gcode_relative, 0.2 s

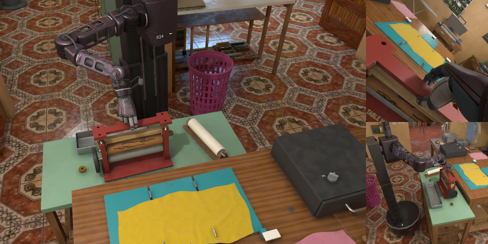R 461 -380 233, 0 0 -100, 96 -29 0, 26, tips 13 20 105, 20 59 105, 6 59 105, -8 34 48, -18 34 43. Base. Camera 1332 -777 1080, -60 45 -66, 58 81 2

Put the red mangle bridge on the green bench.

G91 G1 X-0.6 Y0.1 Z18.2 A0.0 B0.0 C0.0 S11.7
